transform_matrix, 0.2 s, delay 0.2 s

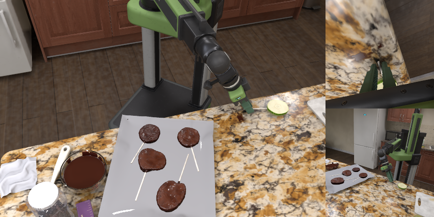R 382 571 17, -29 46 -84, -84 -54 0, 13. Camera 1244 687 867, -60 -33 -73, -48 88 0
matrix: 0.448 -0.844 -0.294 0.382 -0.709 -0.536 0.459 0.571 -0.545 0.002 -0.839 0.017; gripper: 0.013

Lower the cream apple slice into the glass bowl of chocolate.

matrix: 0.448 -0.844 -0.294 0.382 -0.709 -0.536 0.459 0.572 -0.545 0.003 -0.838 0.023; gripper: 0.000
